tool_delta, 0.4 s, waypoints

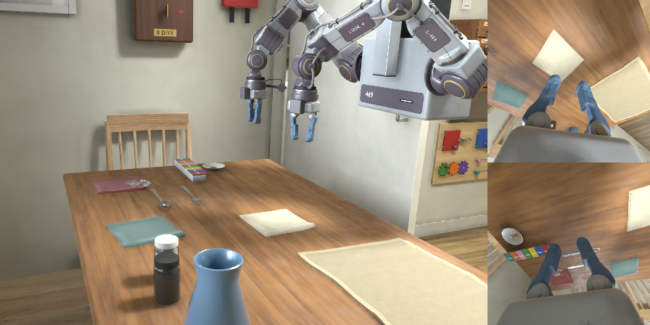R 41 230 1466, 0 100 0, 41 0 -91, 25. L 160 231 1203, 0 100 0, 81 0 -59, 25. Base. Camera 463, 1 25 97, 100 -3 0

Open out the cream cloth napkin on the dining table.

R478510566501499497500 L507473585500500442500 B500500500
